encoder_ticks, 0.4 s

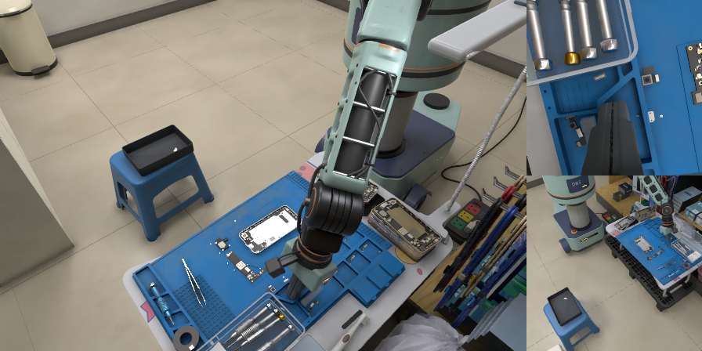R joints -27 98 0 40 -21 27 -135, 712 304 421, 34 -1 -94, -1 -100 1, 0. Torso joints 15. Camera 945 521 1083, -44 -55 -71, -77 63 -1
1740,3158,2045,2505,1806,2350,514,0,15

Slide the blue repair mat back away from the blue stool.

1730,3176,2051,2466,1809,2370,516,0,15
